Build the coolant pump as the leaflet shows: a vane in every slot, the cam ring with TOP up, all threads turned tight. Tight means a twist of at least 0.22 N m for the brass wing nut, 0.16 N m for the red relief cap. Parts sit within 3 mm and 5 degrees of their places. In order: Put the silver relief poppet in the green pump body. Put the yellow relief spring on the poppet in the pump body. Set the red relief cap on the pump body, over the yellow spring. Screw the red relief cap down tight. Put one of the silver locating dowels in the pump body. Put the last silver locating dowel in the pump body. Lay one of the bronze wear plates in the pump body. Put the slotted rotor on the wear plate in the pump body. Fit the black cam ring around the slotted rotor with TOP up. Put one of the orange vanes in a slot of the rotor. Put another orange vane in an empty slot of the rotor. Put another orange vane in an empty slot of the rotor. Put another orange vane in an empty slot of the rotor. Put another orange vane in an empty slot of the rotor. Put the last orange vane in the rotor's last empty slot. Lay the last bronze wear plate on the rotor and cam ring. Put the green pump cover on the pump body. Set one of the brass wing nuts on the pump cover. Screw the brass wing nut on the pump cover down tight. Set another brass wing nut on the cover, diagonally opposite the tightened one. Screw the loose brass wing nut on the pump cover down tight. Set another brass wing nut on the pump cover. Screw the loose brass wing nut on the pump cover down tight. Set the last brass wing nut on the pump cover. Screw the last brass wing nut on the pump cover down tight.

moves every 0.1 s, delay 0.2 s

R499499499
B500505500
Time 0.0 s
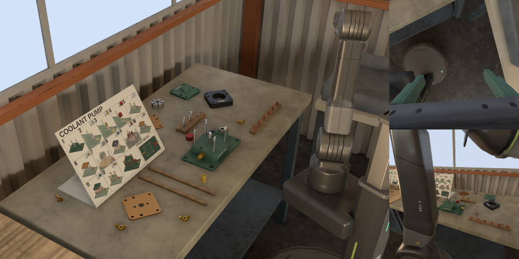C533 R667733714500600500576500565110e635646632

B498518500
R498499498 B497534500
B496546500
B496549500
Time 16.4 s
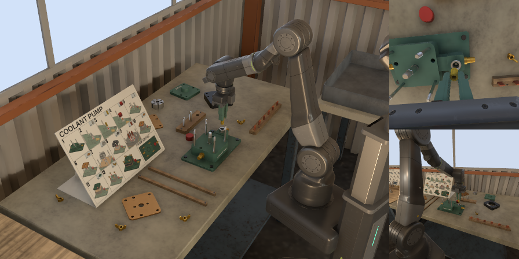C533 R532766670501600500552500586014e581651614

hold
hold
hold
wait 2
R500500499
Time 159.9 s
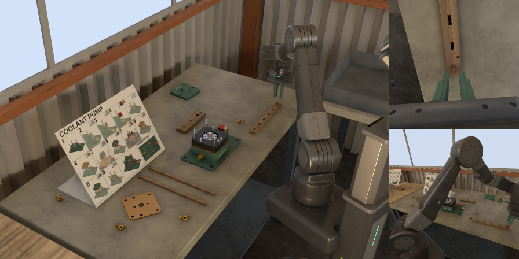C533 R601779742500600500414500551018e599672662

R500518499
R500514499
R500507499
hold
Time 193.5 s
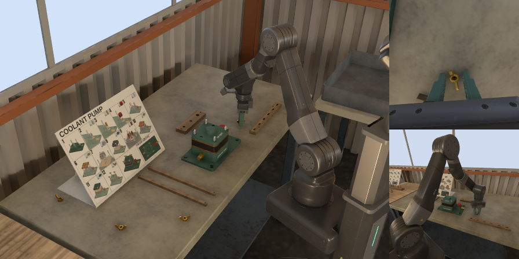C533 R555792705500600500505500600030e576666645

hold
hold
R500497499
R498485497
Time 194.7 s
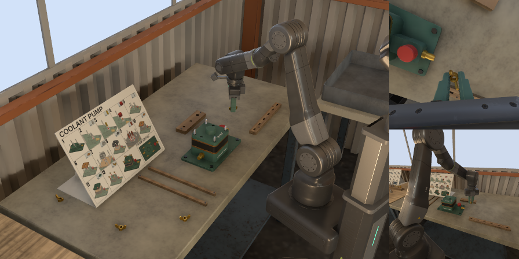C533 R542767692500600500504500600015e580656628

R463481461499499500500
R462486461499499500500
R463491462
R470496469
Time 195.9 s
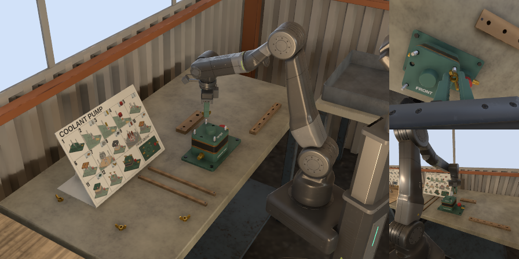C533 R515757664500600500502500600015e576652611

R501511500
R501510499
R501511500
R501506500
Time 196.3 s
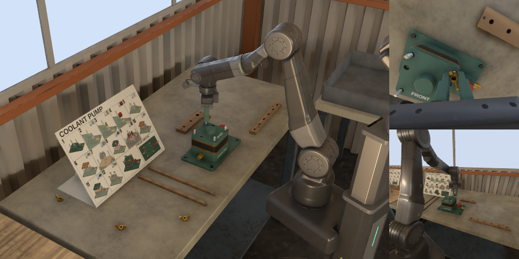C533 R515763664500600500502500600015e574653613

hold
hold
R502500500501500500525
hold
hold
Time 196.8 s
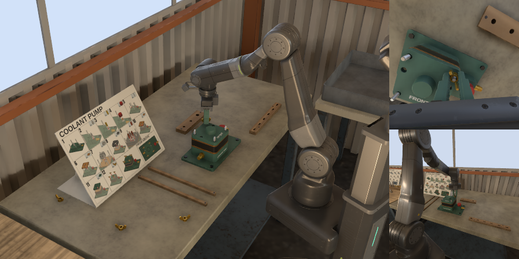C533 R515765664500600500502500600015e572654613

hold
hold
hold
R500496501
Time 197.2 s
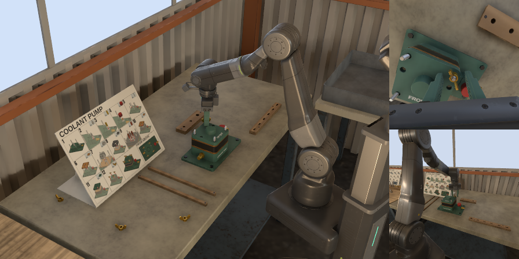C533 R515765664500600500502500600040e572654613

R501491504
R496490506
R488495508
R485499511
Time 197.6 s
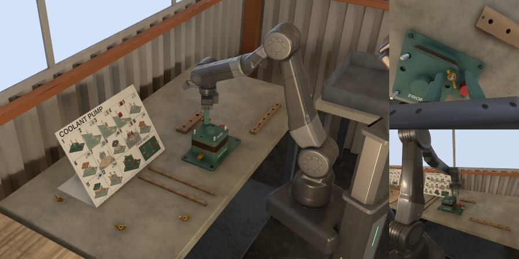C533 R515763665500600500502500600040e573654613

R489500515
R499499517
R509499516
R517499512
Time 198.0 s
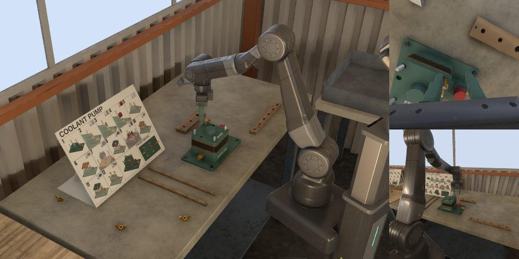C533 R509763670500600500502500600040e569656616

R523500505
R524500498
R521499490
R513499484
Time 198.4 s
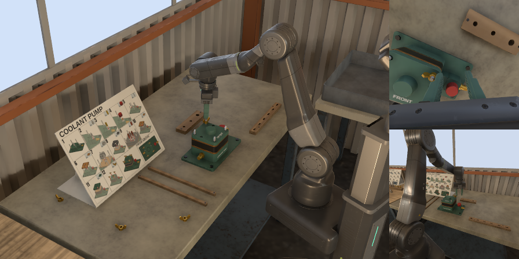C533 R516763674499600500502500600040e571656618

R504499481
R494500483
R485500486
R479500493
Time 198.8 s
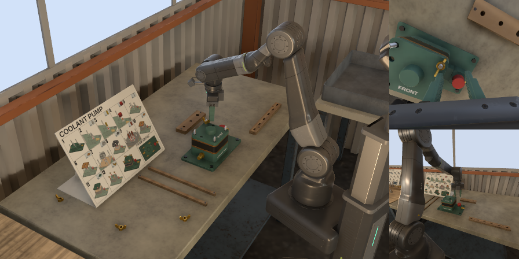C533 R520763668499600501502499600039e576653614

R477500501
R480500509
R488499515
R499499517
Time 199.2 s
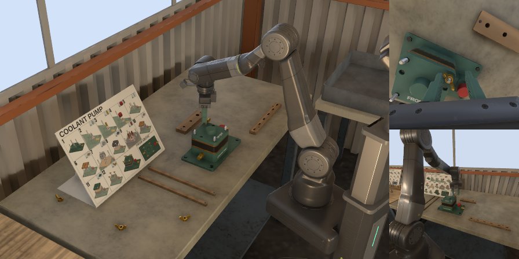C533 R512763667500600501502499600040e571655614

R509499517
R517500513
R523500505
R524499497
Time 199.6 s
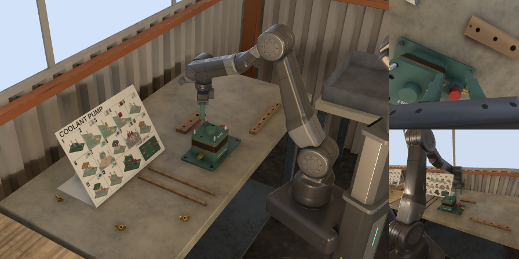C533 R512763674500600500502500600040e569657618

R521499490500499500500
R513500485
R503500481
R493500482
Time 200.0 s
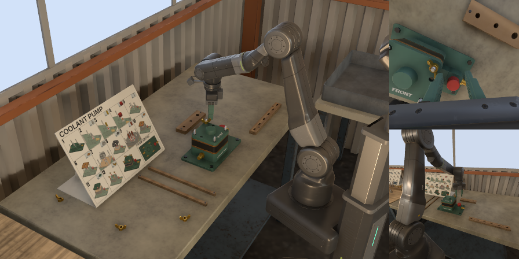C533 R520763672499600500502500600039e574654616

R485499486
R479499494
R477499501
R480500508
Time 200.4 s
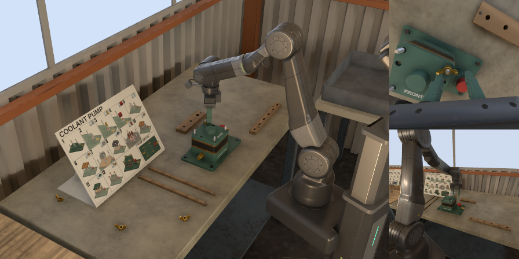C533 R517763666500600501502499600039e574653613

R488500514
R499500517
R509499518
R517499513
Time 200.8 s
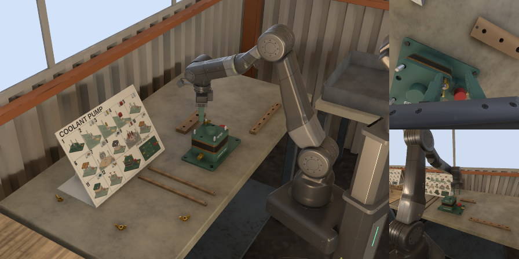C533 R509763670500600500501500600040e569656616

R523499506
R524499498
R522500490
R513500484
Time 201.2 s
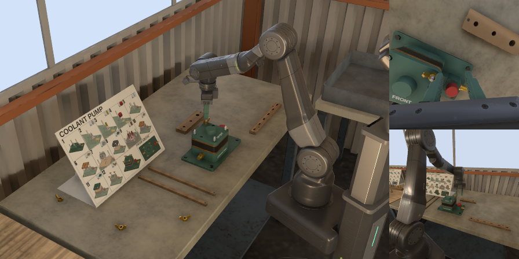C533 R516763674499600500502500600040e571656618

R503500481
R493499483
R485499486
R479499493
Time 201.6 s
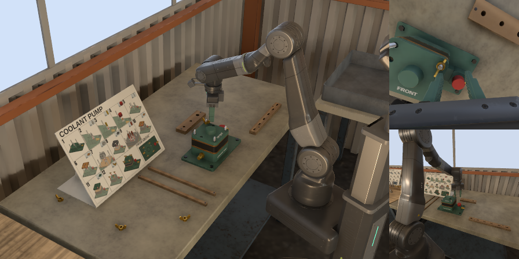C533 R520764668499600501502499600039e575653615

R477500501
R481500509
R489500515
R499499517
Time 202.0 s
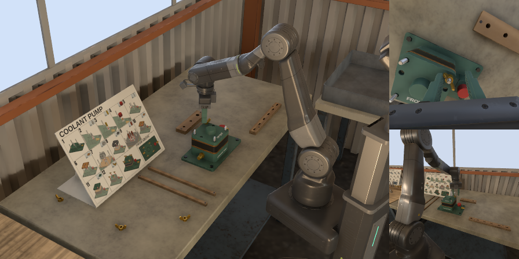C533 R511763667500600500501500600040e571655614

R508499517
R517500513
R523500506
R524499498
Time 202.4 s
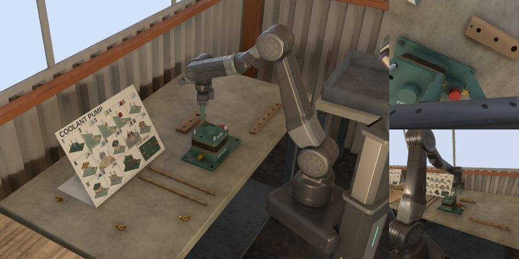C533 R512764673500600500501500600040e568657618

R521499490
R513499484
R503500481
R493500483
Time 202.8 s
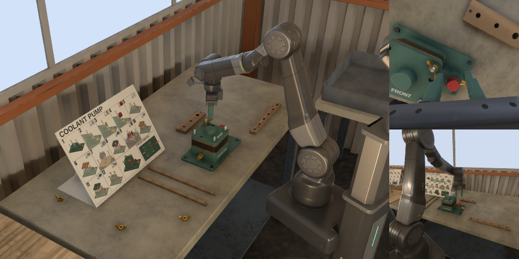C533 R520764672499600500502500600039e574654617

R485500486
R479499493
R477499501
R482500505
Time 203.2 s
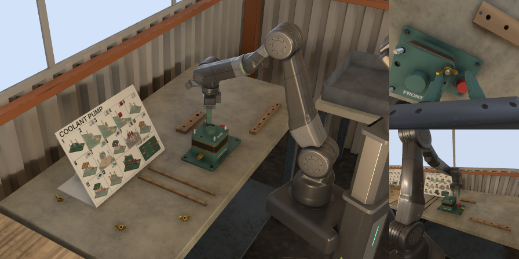C533 R517764666500600500501500600039e574654614

R492500503
hold
R500499500
hold
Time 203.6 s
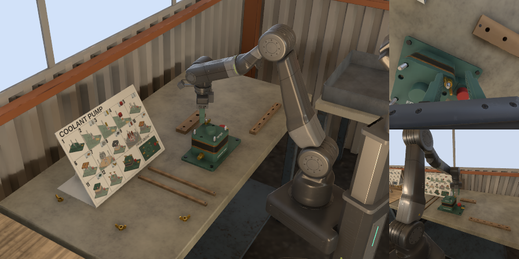C533 R510764667500600500501500600040e569656615

R503500498
R508502495
R512504492
R512504492
R509503494
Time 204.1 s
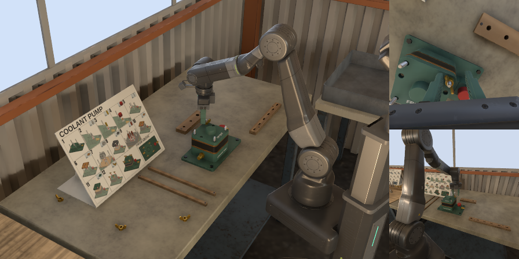C533 R512765666500600500502500600040e570655615

R505501496
hold
hold
R501499500500500500460
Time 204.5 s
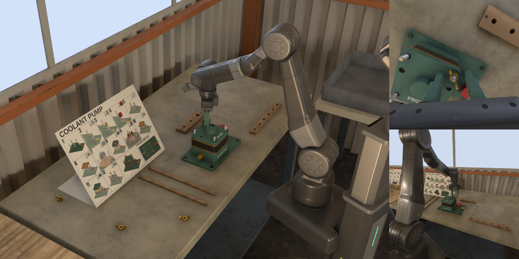C533 R515766664500600500502500600040e572654613

hold
hold
hold
hold
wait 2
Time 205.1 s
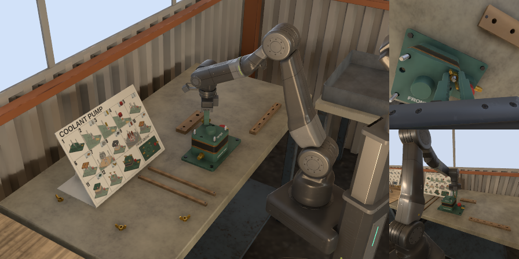C533 R515766664500600500502500600015e572654613

hold
R501499500500511500500
R501499500500530500500
R501499500500543500500
R501499500500547500500
R501499500500548500500
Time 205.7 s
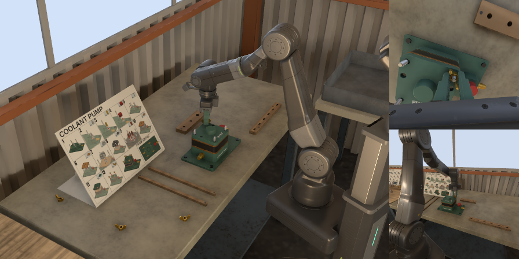C533 R515766664500600500521500598015e572654613

R501499500500548500500
R501499501500548500500
R501499500500549500500
R501499500500538500500
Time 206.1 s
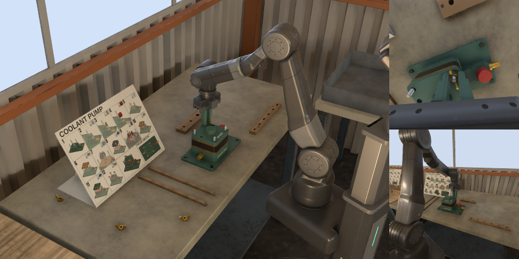C533 R515766664500600500579500562015e572654613

R501499500500519500500
hold
hold
R501499500500502500515
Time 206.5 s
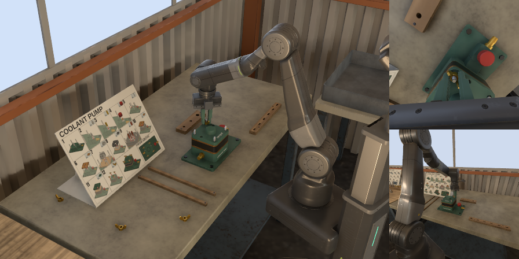C533 R515766664500600500599500516015e572654613

hold
hold
hold
hold
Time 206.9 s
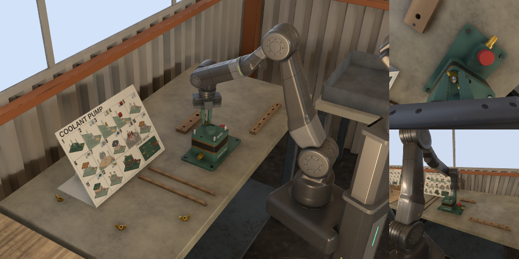C533 R515766664500600500599500515015e572654613

hold
R502498499
R501487499
R501476496500499501500
R498475479500492501500
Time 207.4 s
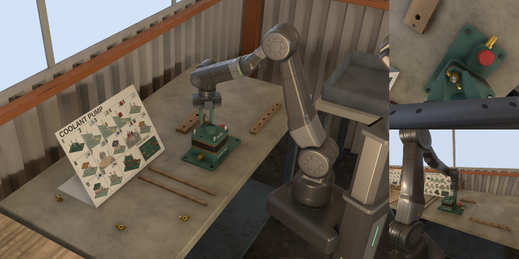C533 R515766664500600500599500514030e572654613

R494481461500486500500
R491489450501482499500
R491494447500481500500
R492497446500481500500
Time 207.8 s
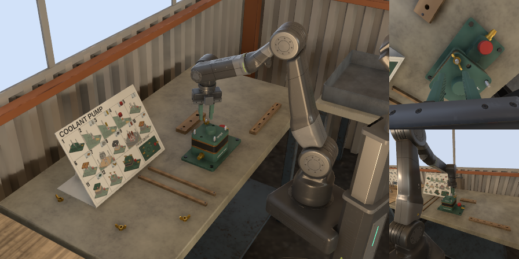C533 R513757656499600500597501524030e577651607

R492499446500481500500
R491501445499481500500
R491502446499482500500
R491504446499482500500
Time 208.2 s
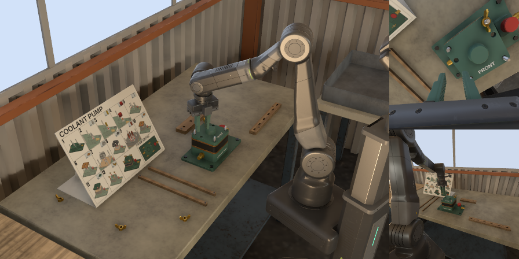C533 R510755633500600501586499550030e581649598

R491505446499481500500
R491506446499481500500
R491508447499481501500
R491510447499481501500
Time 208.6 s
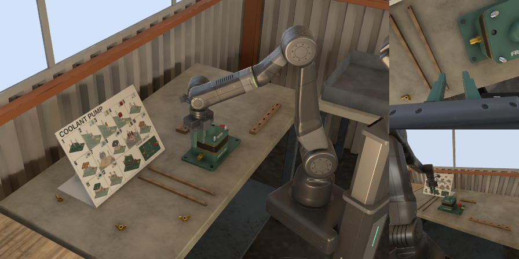C533 R506757609500600501569499572030e581648591

R491511447500481500500
R491513448500481500500
R491516449499482500500
R492519450499482500500
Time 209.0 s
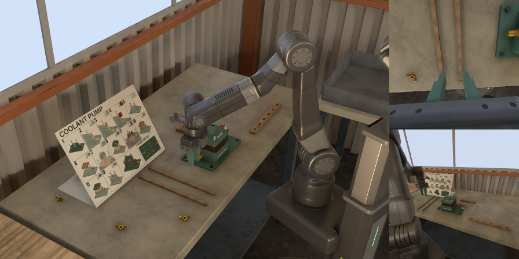C533 R502761586500600501546499589030e578650584

R492521451499481500500
R492526454499481500500
R492530459499482500500
R495528471499486501500
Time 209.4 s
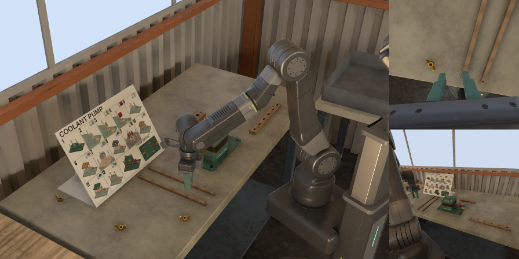C533 R498769564500600501520499598030e571653575

R498522483499490501500
R500512493
R500504498500498500500
hold
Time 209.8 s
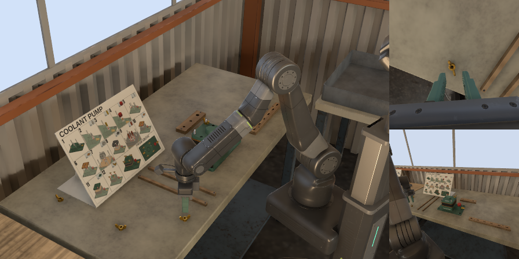C533 R496780551500600500499500600030e563659566

hold
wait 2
R500500502
hold
hold
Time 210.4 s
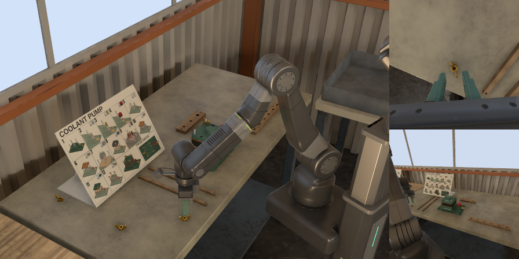C533 R496782550500600500497500600030e562660565

R500499501
hold
hold
R501508500
R501516499500501500500
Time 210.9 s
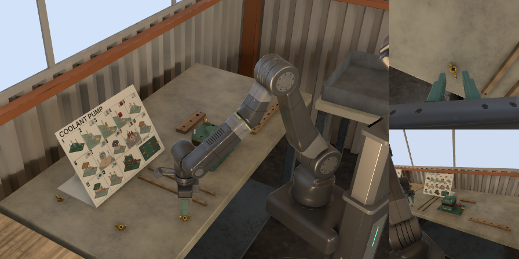C533 R495782551500600500497500600030e562660566

R501518500
R501516501
R501514501
R501512500
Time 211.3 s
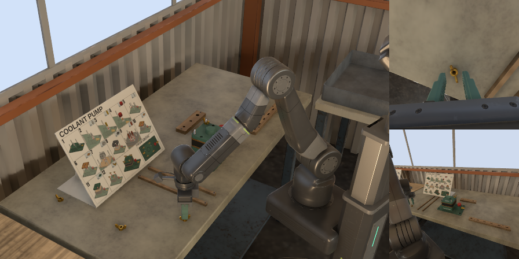C533 R495787550500600501498499600030e559662564

R501507500
hold
hold
R500499501500500500470
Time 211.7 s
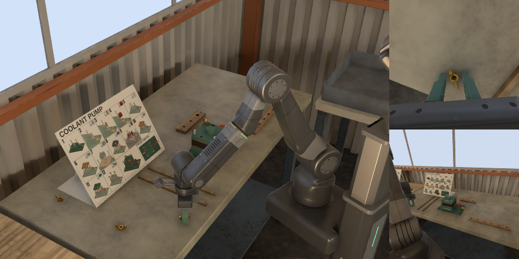C533 R495792550500600500498500600030e556664562

hold
hold
hold
hold
hold
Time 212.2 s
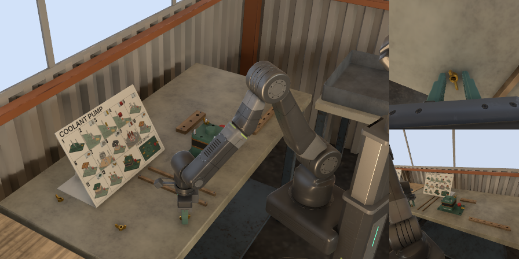C533 R495792551500600501498499600030e556664562

R501498501
R502488504500499500500
R504476509
R507466518499498500500
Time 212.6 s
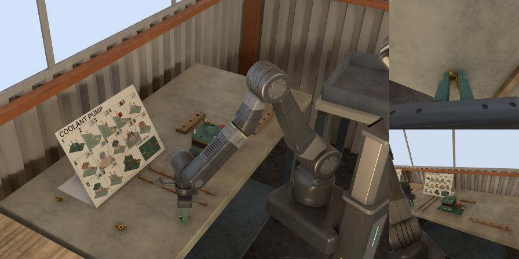C533 R495792551500600501498499600015e556664563

R510462527500497500500
R512464534500497500500
R514469538500497500500
R514473542500496500500
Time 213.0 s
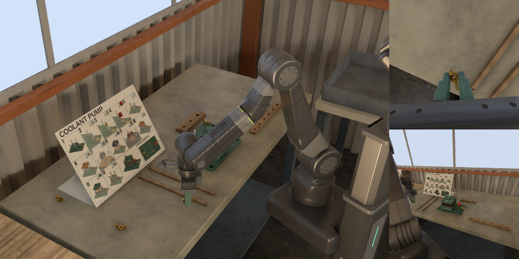C533 R498777559500600500494500600015e565657570

R515476545501496500500
R516480546501497500500
R517483546501497500500
R516484547500497500500
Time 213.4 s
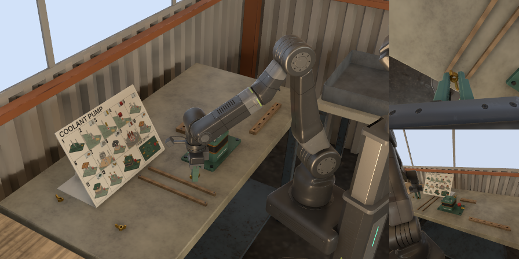C533 R504766578499600500489500599015e576651580

R517486548500497499500
R517488549501497499500
R517489549501496500500
R517491549501496500500
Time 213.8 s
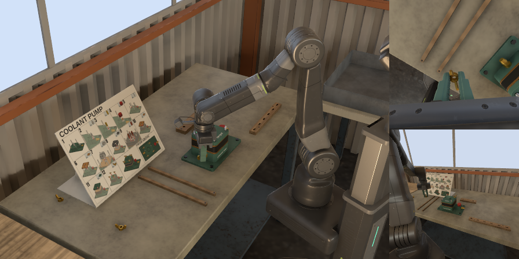C533 R511760598500600499484501599015e585647588

R517493549501497500500
R516495549501497500500
R516497547501497500500
R513500538501497500500
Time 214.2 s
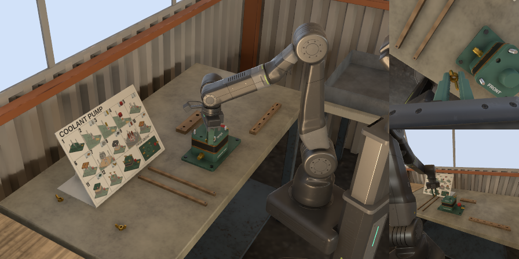C533 R518756618499600500479500598015e590646593

R509502526
R504502513
hold
hold
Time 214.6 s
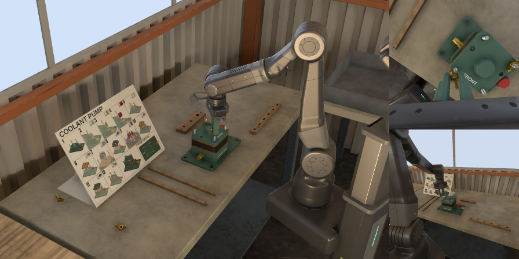C533 R522756633499600500476500597015e591646596

R501500500
hold
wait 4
R500507499
R500514499499500499500
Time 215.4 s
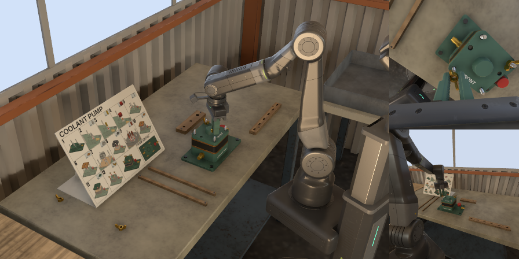C533 R523757633499600500476499597015e591646597

R500515499
R500511500
R501510500
R501510500
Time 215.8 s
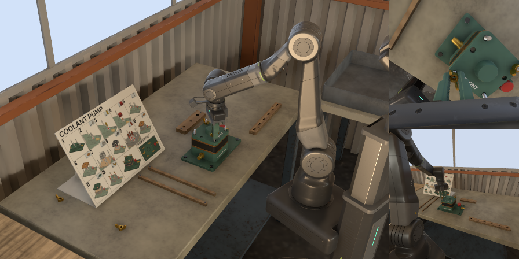C533 R522762633501600500476501597015e587647598

R501506500
R501502500
hold
hold
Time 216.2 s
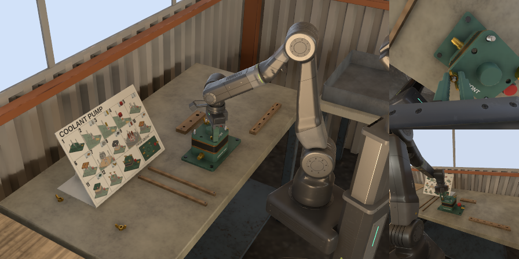C533 R522765633500600500476500597015e585648598

R501501500500500501525
hold
R501501500500500500500
hold
hold
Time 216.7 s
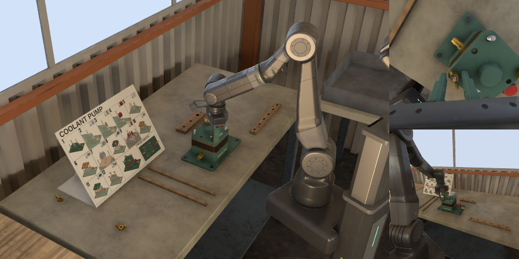C533 R522765633500600500476500597038e585648598

hold
R501496498
R502491495
R507490494
R516494496
